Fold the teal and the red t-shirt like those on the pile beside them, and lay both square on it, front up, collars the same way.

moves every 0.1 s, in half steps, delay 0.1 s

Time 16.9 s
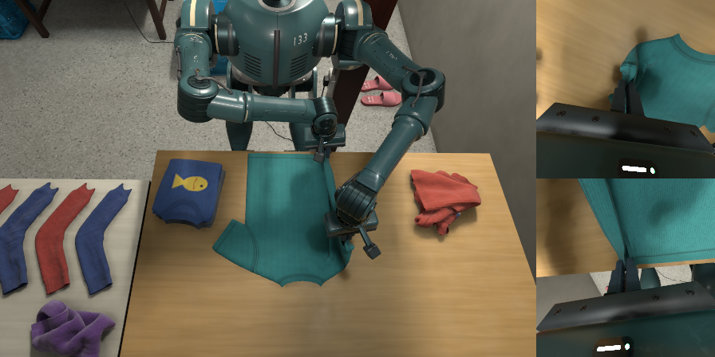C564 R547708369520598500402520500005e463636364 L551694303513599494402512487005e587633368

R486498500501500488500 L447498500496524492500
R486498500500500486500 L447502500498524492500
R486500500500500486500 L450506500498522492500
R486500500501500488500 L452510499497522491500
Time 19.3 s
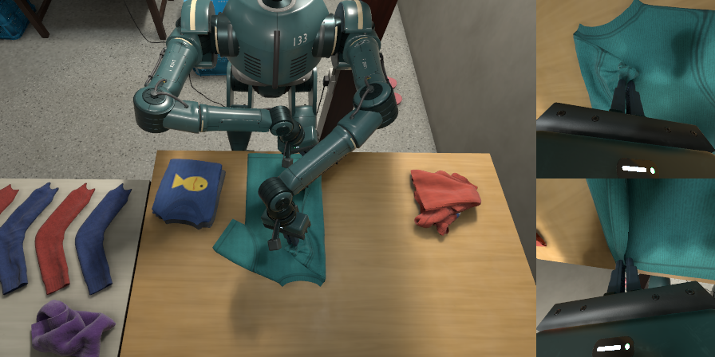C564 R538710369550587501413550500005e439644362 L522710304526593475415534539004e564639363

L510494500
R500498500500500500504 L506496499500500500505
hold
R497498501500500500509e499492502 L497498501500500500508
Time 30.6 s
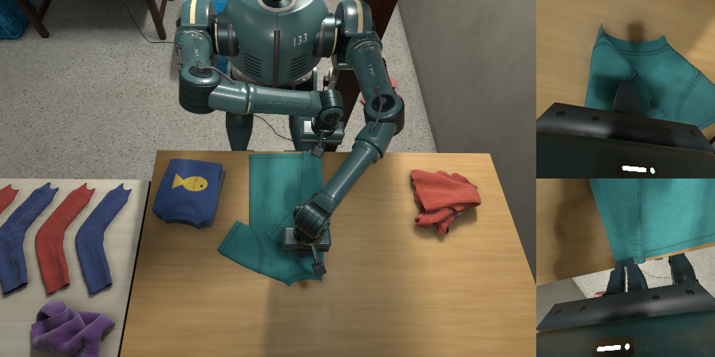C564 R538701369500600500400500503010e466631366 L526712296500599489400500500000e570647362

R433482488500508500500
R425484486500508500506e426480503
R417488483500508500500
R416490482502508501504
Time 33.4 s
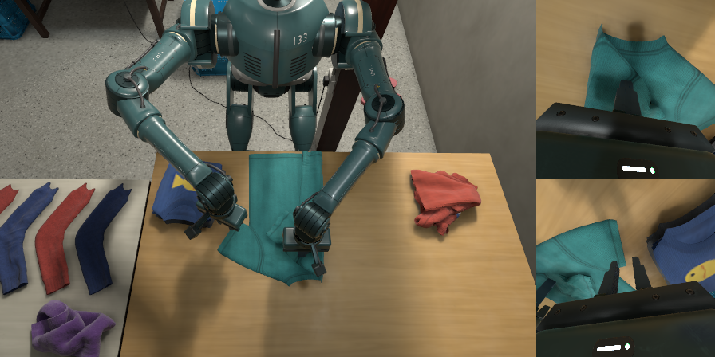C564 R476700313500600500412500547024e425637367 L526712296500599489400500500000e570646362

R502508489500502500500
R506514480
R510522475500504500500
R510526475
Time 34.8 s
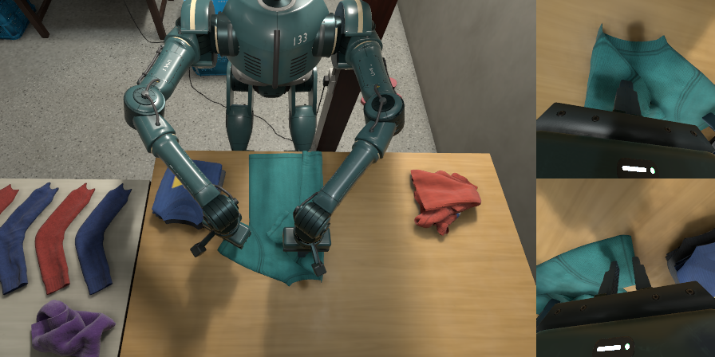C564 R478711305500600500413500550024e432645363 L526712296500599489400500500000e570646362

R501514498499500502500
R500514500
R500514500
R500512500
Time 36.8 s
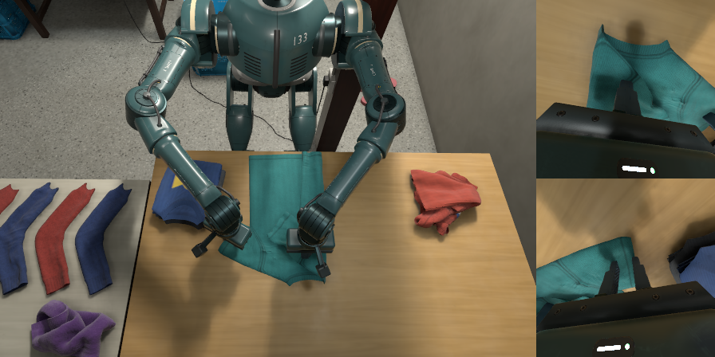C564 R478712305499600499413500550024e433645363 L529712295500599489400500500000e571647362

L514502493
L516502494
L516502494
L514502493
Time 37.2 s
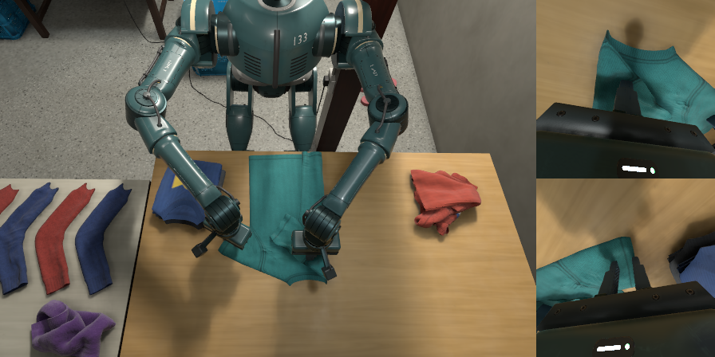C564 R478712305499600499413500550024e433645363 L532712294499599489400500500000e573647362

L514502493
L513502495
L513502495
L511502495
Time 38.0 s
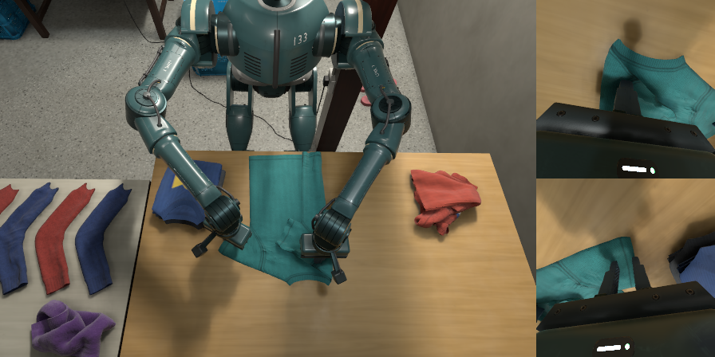C564 R478712305499600499413500550024e433645363 L537712292500599489400500500000e575647362

hold
L503502499
L506502499
L509502497
L509504497
L511502498
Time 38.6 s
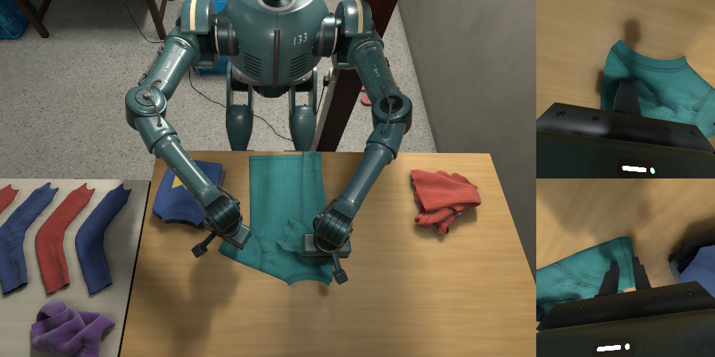C564 R478712305499600499413500550024e433645363 L538712292500599489400500500000e575647362

L511502498
L509502497
L507504497
L507502497
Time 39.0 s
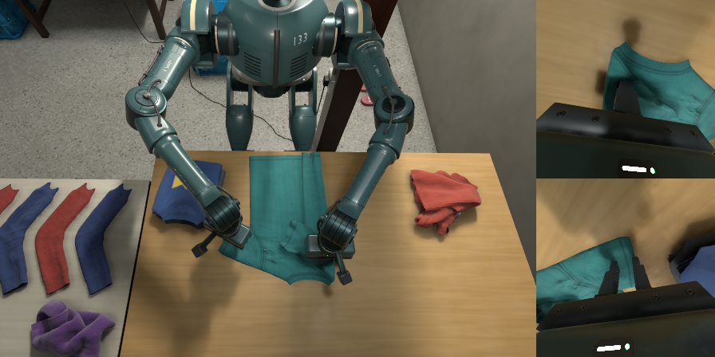C564 R478712305499600499413500550024e433645363 L540712292500599489400500500000e577648363

L504502498
hold
hold
L500482500
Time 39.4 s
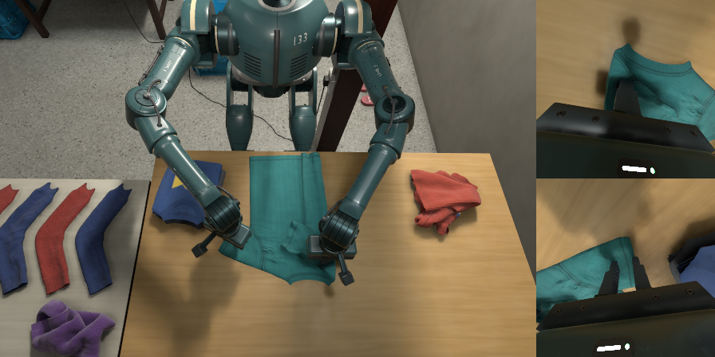C564 R478712305499600499413500550024e433645363 L541712291499599489400500500000e577648363

L500464500
L498458499503500499500
L498466503503500499510
L497472515503500499508
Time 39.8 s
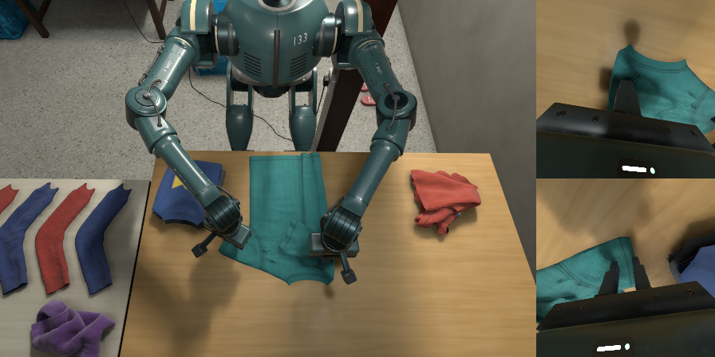C564 R478712305499600499413500550024e433645363 L541706291500599490400500500000e576645363

L499476531504500501508
L496478545507500500500
L496480560507500500506
L495482572507500500500
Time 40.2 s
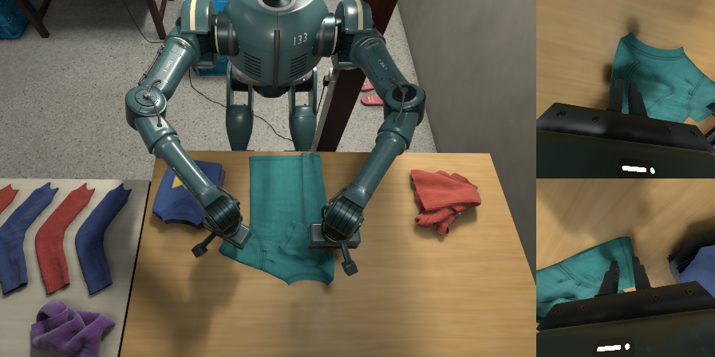C564 R478712305499600499413500550024e433645363 L540700299500600493400500500015e583639365

L494484580507500500506
L492488586507500500500
L489492587507500500500e538474523
L488496581506498499500
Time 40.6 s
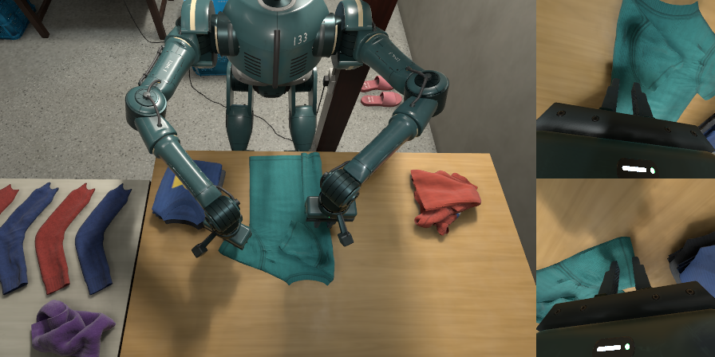C564 R478712305499600499413500550024e433645363 L539697315500600497400500500023e592635369

L486500578
L481500581
L479500585502498501500
L473500586
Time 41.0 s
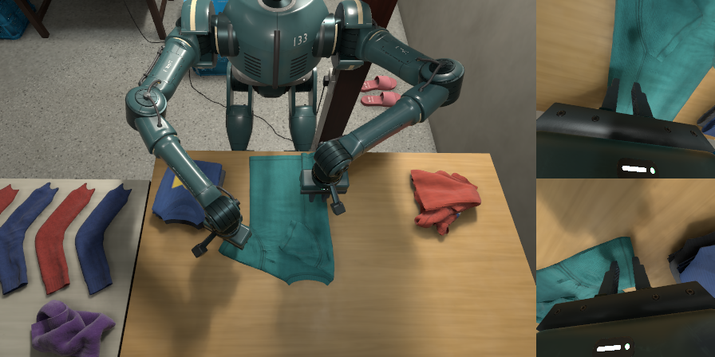C564 R478712305499600500413500550024e433646363 L536696333501600499400501499023e598631373

L470500584e502480508
L463500579502498501500e492478504
L462500574e483480500
L460500562
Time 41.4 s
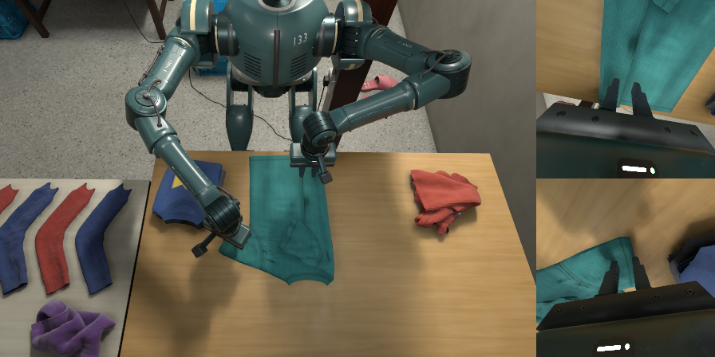C564 R478712305499600499413500550024e433645363 L530696351500600499400500498023e599627376

L456500550502498501500
L454502536
L450504524
L441508516
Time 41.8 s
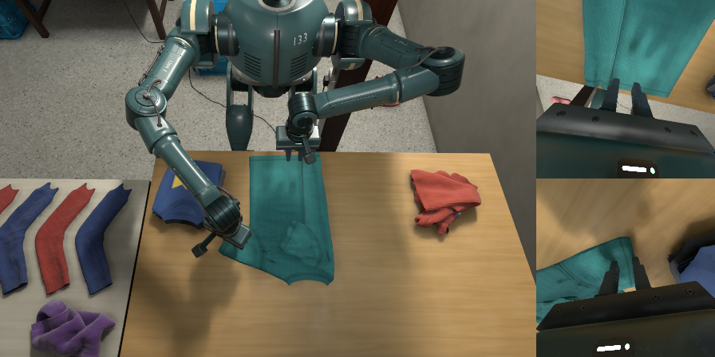C564 R478712305499600499413500550024e433645363 L520697363500600500400500497023e590624373

L433512513
L430516511500500500500e427500482
L429518508e428502485
L436522505e434508487
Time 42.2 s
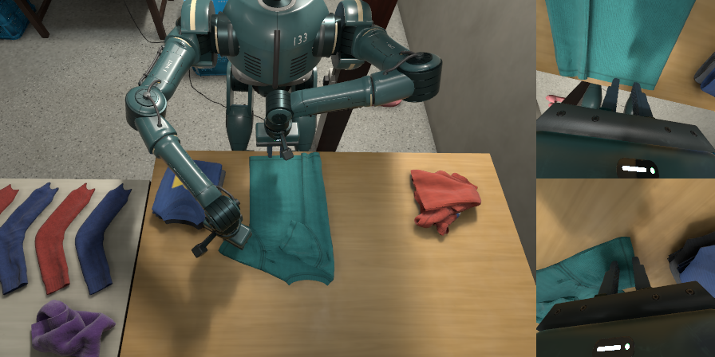C564 R478712305499600499413500550024e433646363 L506699366501600500400501497023e575624369

L446524505
L457526502
L468530500
L478536500
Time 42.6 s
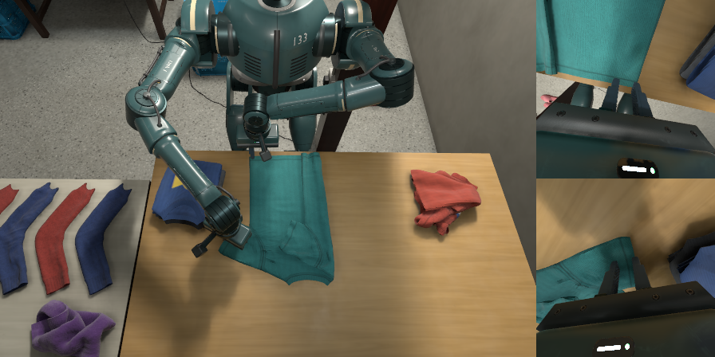C564 R478712305499600499413500550024e433645363 L496704367501600500400501497023e567626367

L484538499
L491526499
hold
hold
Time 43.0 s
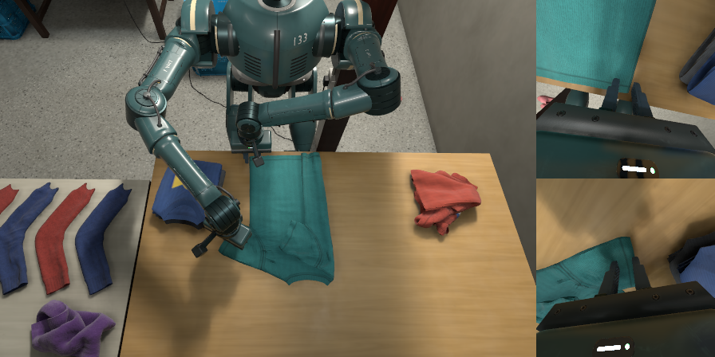C564 R478712305499600499413500550024e433645363 L492711367501600500400501497023e562630366

hold
L502502501
L503504502
L506504502
L506504502
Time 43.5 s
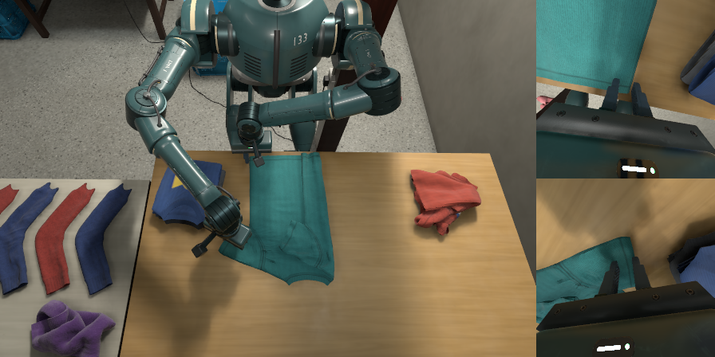C564 R478712305499600499413500550024e433645363 L492711367500600500400500497023e563630366

hold
hold
L500500500
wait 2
L500504500
L500510500
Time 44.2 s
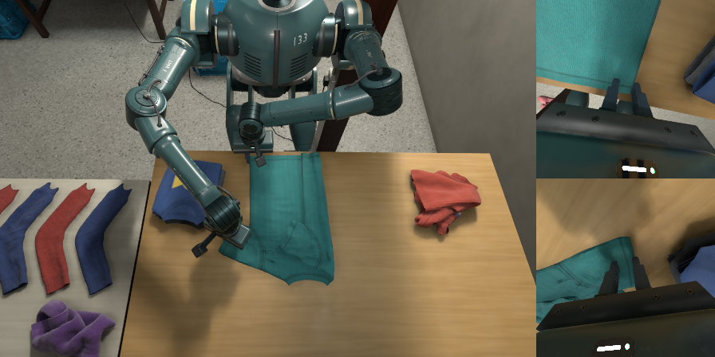C564 R478712305499600499413500550024e433645363 L493712368500600500400500497023e563631366

L500512500
L498512499
L499510497
R499510502500500500493 L501510498499500502492
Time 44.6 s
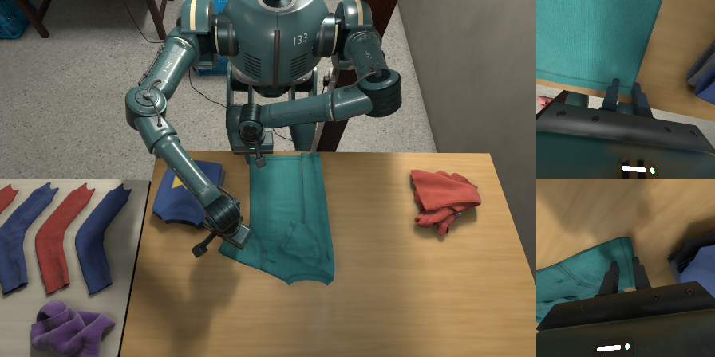C564 R478712305499600499413500550024e433645363 L493713368500600500400500497023e563631365

R500510500 L503508499
R501510498501500498490 L503508499500500500491
R504508498 L503506499502500501497
R504508498502500501497 L503506499502500501497
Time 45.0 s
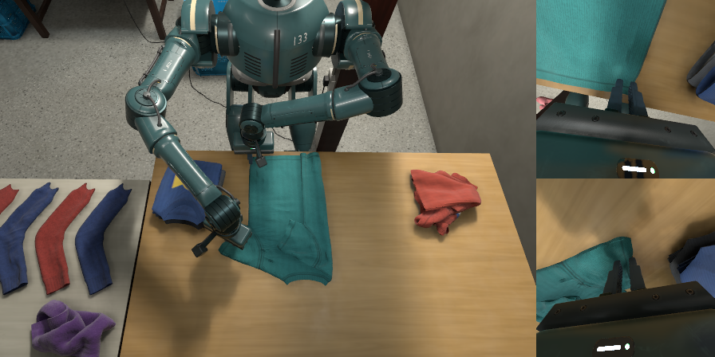C564 R478712305500600499414500550012e433646363 L494713368500600500400500496011e564631365

R504510498 L506506499
R504508498500500500496 L507506500
R506508499 L506506499500502500497
R506510499 L507506500
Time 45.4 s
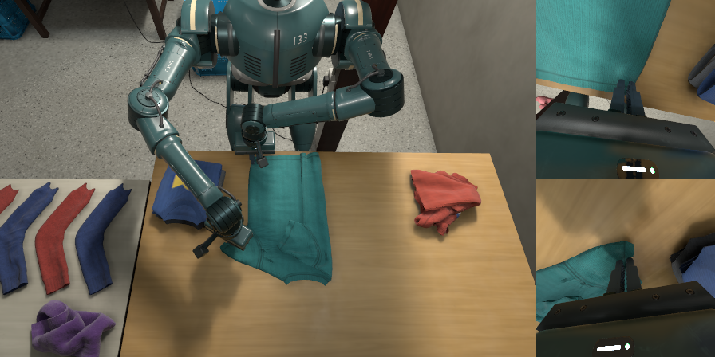C564 R479712304499600499414500550004e434646363 L495713368500600500400500496003e565631365

R507508497 L506508499500500500500
L506506499
L506506499
R503510499
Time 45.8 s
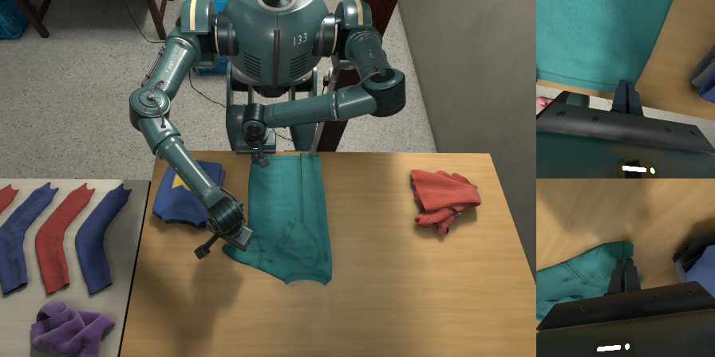C564 R480712304499600499414500550004e435646363 L495713368499600500400499497003e565631365

R503508499 L503508499
hold
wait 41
R502498501500496500500 L503504499500500500500
R503486502500494500500 L504500501501500503500
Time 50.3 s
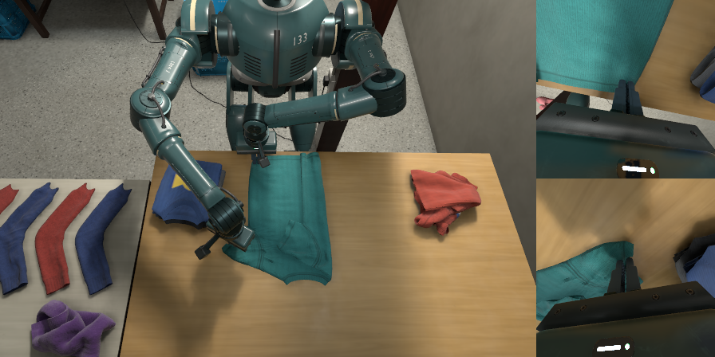C564 R480712304499600499414500550004e435646363 L495713368499600500400499497003e566631365

R504476501499492502500 L504496501
R507470500497492501500 L504492501499500504500
R513470499497490501500 L504490501499500504500
R514468500496488502500 L506488499501500506500
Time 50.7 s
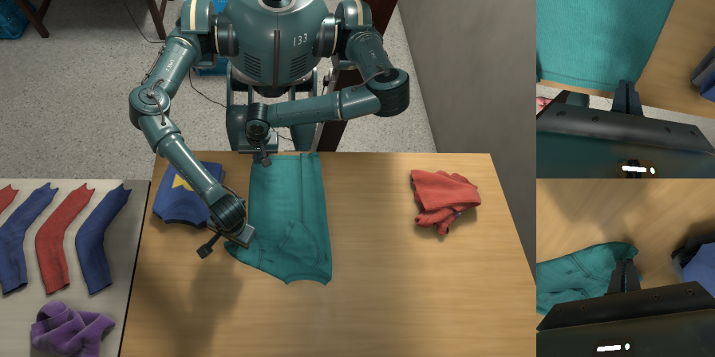C564 R481707304499600498411500545004e436643363 L496712368497600500400497496003e569631366

R519470501496486502500 L506488499500500507500
R522468500496486502500 L510488500500500507500
R528470502496484502500 L512488501500500507500
R531470501495484504500 L512488501499500509500
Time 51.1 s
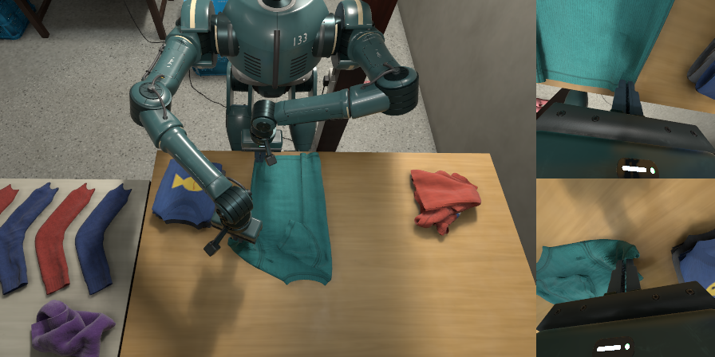C564 R485701304498600495407500537004e438640363 L498709368493600500400493496002e573630366

R535472502495482504500 L514490500499500509500
R540472501493480503500 L517490500500500510500
R543476500493478503500 L517490500500500510500
R547480503493478503500 L518490502500500510500
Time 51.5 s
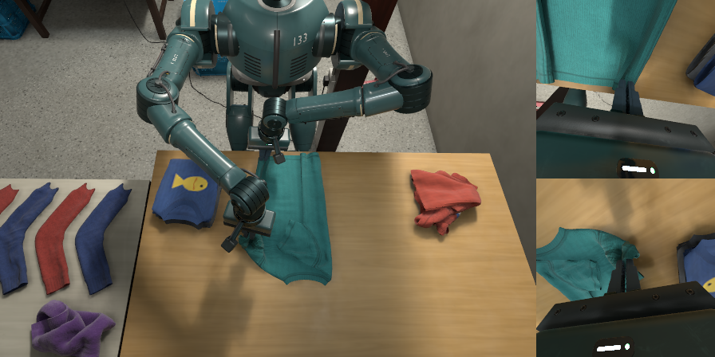C564 R492695304496599491403498524004e443637363 L501707368486599500401486496002e580630367

R549484502492478504500 L519492501499500512500
R552486501492476504500 L519494501501500513500
R552490501492476504500 L522496500501500513500
R552494501493476503500 L522496500499500512500
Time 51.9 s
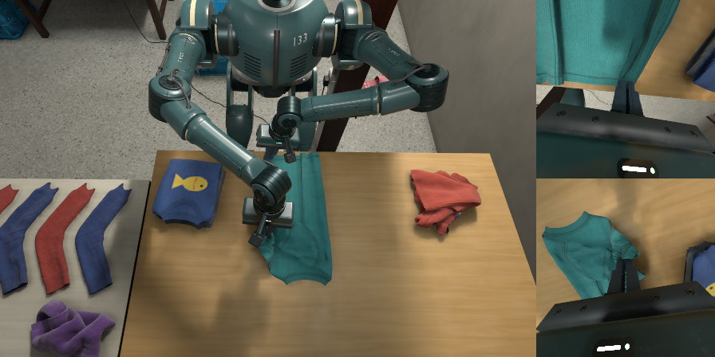C564 R503691304495599485400496507004e450635363 L505705368477597500403477496002e589631369

R554500503493476503500 L522498500500500510500
R551504503492476504500 L521498502500500510500
R549508502492476504500 L521500502499500512500
R547512503493478503500 L519502501499500512500
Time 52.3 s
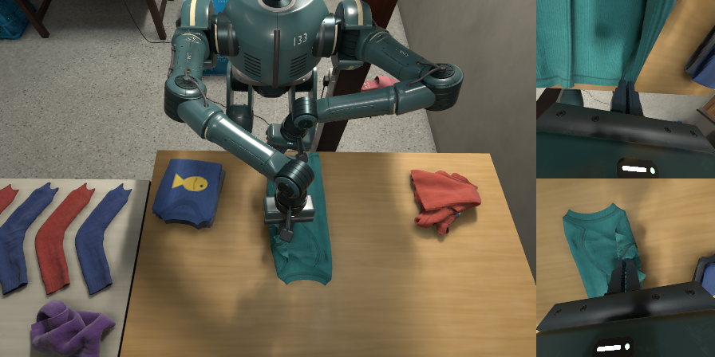C564 R515691305495597478401492487004e460636364 L510704368468595500405468496002e601634374

R545516501495478504500 L517504500500500510500
R540518501495480504500 L516504501500500510500
R535520502493482503500 L516506501500500510500
R532524502493482503500 L514508500500500510500
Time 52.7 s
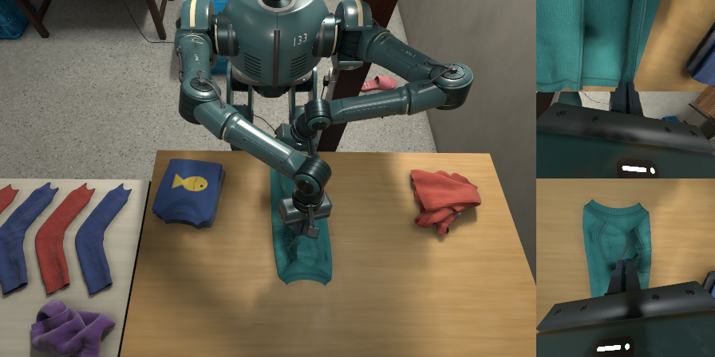C564 R525694305497596473405489472004e467639364 L513705368460592500408460496002e609638377

R529526503495482504500 L510508500500500507500
R524526500496484502500 L510508500500500507500
R519528501496486502500 L509508501500502507500e518508512
R516528501496488502500 L507510500501500506500
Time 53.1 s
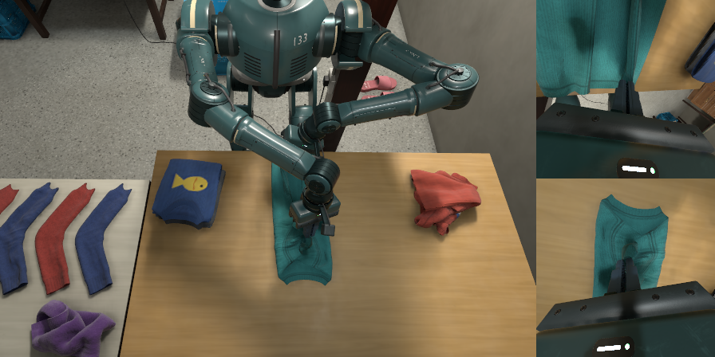C564 R531700305498595469409486461004e470642364 L516707368455589500411455497002e613641380

R513528502497490501500 L504510501499500504500
R509528501497492501500 L504510501499500504500
R504528501497492501500 L503508499499500504500
R504524501497492501500 L500508500
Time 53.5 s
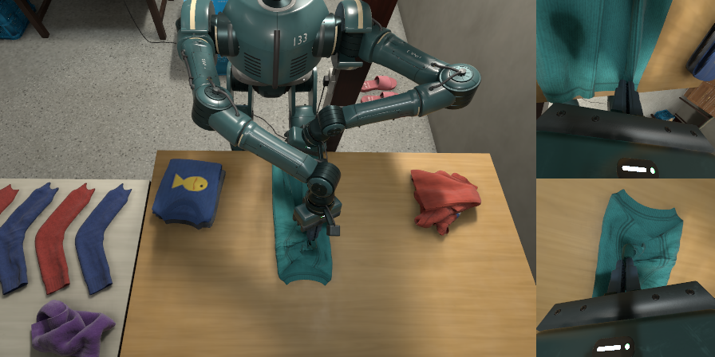C564 R533705305499595467412484456004e471644364 L517708368452588500412452497002e615643381

R500514500 L500506500
hold
R500500500
hold
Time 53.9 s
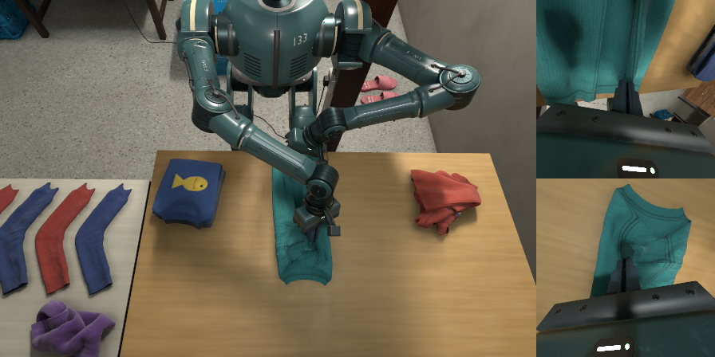C564 R533708306500594466413483453004e471645364 L517710368451587500413451497002e616644381

hold
R502494497 L497498501
R502490494 L497496501
R503488495 L497494501
R505490496500500500505 L500494500502500501507
R506492499
